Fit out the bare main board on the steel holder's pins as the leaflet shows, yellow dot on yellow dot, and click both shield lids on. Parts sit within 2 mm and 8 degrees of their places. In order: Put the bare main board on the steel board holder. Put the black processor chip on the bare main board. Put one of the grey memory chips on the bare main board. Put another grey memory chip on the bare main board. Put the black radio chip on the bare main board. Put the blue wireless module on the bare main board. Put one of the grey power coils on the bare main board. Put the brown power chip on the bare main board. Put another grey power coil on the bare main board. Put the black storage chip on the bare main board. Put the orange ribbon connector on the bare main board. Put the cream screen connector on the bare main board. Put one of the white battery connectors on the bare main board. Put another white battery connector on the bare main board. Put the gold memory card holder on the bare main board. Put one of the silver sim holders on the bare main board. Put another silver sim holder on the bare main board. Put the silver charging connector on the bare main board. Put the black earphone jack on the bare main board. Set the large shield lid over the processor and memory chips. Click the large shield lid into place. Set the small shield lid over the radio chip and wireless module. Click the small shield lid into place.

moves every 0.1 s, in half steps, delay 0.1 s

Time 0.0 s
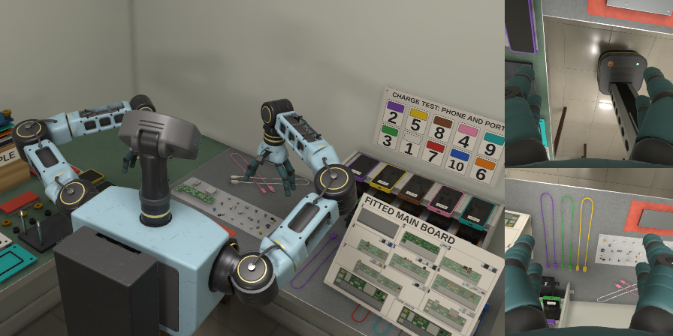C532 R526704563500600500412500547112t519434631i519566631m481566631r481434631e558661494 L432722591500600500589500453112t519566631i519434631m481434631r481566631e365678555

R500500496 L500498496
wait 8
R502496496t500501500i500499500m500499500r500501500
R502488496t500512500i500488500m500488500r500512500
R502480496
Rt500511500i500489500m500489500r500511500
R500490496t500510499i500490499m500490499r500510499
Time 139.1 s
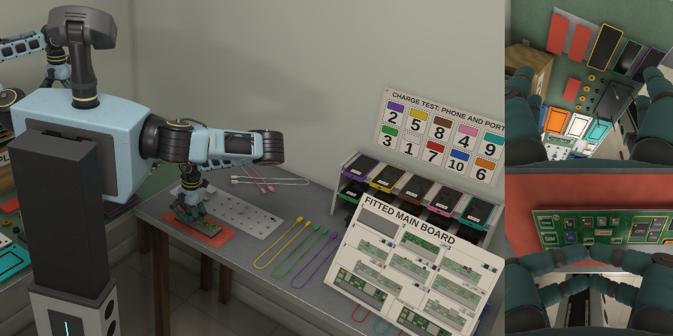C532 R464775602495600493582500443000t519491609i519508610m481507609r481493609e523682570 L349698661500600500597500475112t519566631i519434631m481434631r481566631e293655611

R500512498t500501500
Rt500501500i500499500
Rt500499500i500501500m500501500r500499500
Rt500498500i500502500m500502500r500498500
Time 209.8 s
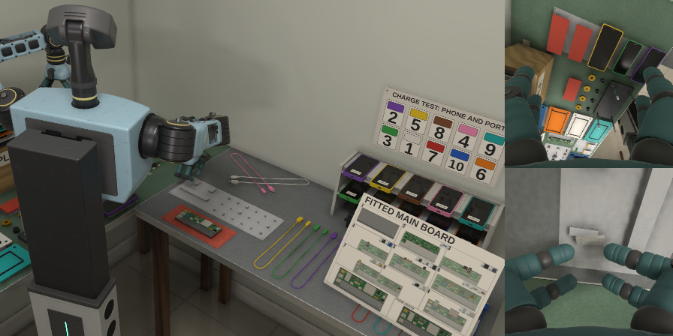C532 R460775665509600496455500410025t519480609i519521609m481521609r481479609e483688603 L349698661500600500597500475112t519566631i519434631m481434631r481566631e292655611

hold
R502498496
R502500496
R500506496
R498516496500502502500
R496520496
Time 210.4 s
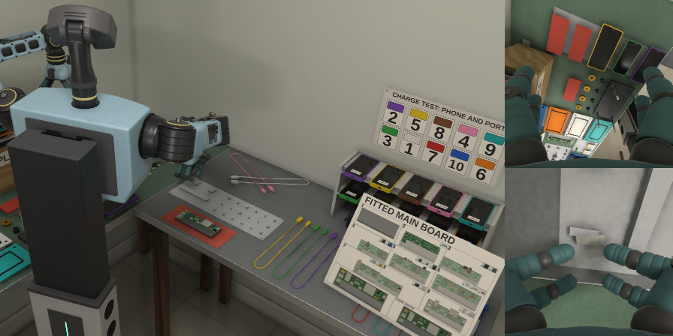C532 R460776665509600496455500410025t519480609i519521609m481521609r481479609e483689603 L349698661500600500597500475112t519566631i519434631m481434631r481566631e292655611

R498520498
R500516498
R500512498
hold
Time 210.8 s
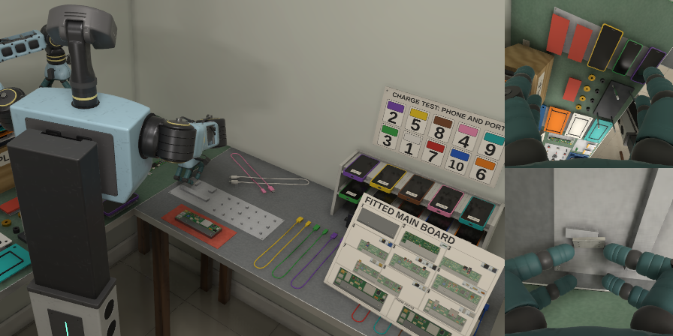C532 R460779666508600496455500411025t519480609i519521609m481521609r481479609e481691603 L349698661500600500597500475112t519566631i519434631m481434631r481566631e292655611

R502502496
hold
Rt500505500i500495500m500495500r500505500
hold
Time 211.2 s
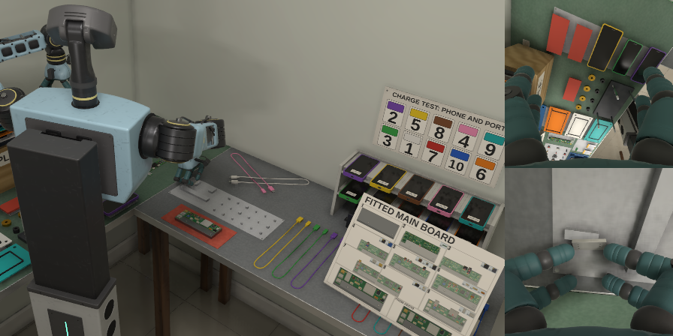C532 R460780665508600496455500411024t519480609i519520609m481521609r481480609e481691603 L349698661500600500597500475112t519566631i519434631m481434631r481566631e292655611

Rt500505500i500495500m500495500r500505500
Rt500505500i500499500m500495500r500505500
Rt500501500m500495500r500505500
Ri500500499m500495500r500505500
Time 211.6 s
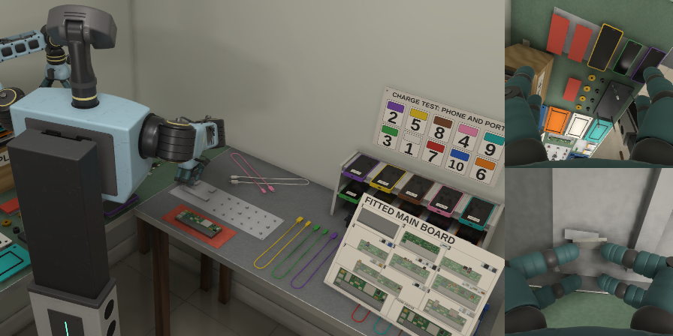C532 R460780666508600496455500411019t519484610i519519610m481514609r481486609e480691603 L349698661500600500597500475112t519566631i519434631m481434631r481566631e292655611

Rt500500499m500495500r500505500
Rm500495500r500505500
Rm500495500r500505500
Rm500495500r500505500
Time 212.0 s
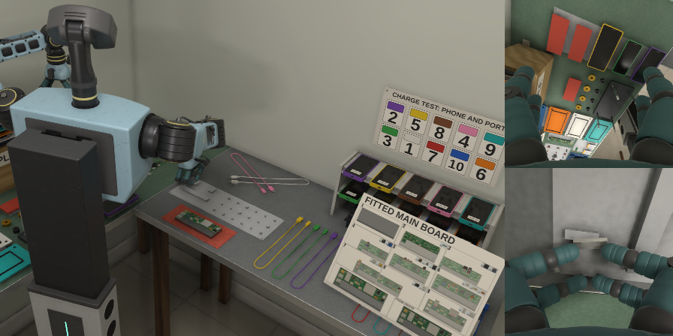C532 R460780666508600496455500411019t519484609i519519609m481509609r481492609e480691603 L349698661500600500597500475112t519566631i519434631m481434631r481566631e292655611

Rm500499500r500500499
Rt500502499i500498499m500499499r500500499
hold
R502494496i500497499r500501499
R502488496
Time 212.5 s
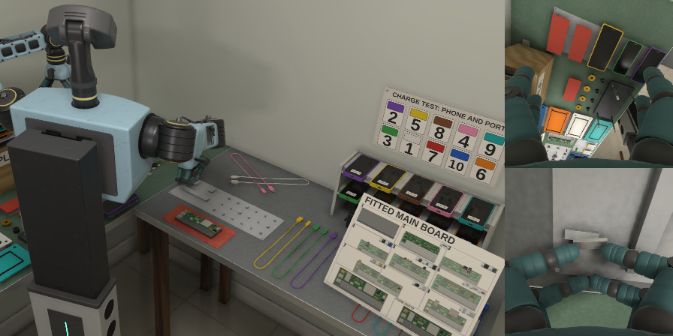C532 R460780665508600496455500411019t519484609i519519609m481507609r481493609e481691603 L349698661500600500597500475112t519566631i519434631m481434631r481566631e292655611

R502484496502500504500
R500484498504500508500
R498486498508500516500
R498490500511500524500
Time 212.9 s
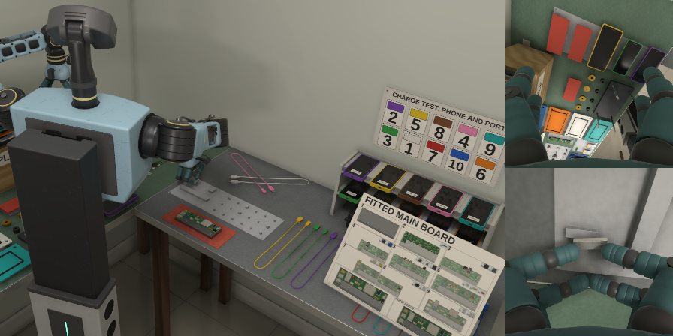C532 R460777666504600498455500411019t519484609i519519610m481507609r481493609e484689603 L349698661500600500597500475112t519566631i519434631m481434631r481566631e292655611

R498492500515500532500
R498492500519500537500
R498492500521500539500
R498490500521500541500
